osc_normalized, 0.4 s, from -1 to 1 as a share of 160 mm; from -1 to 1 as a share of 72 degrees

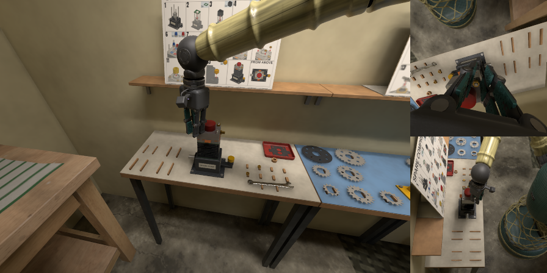R 599 45 221, 0 1 -100, 66 75 1, 19. Camera 139 1 509, 82 2 -57, 2 -100 0

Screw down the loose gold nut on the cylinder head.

[-0.029, -0.072, 0.003, 0.002, -0.006, 0.461, 0.66]
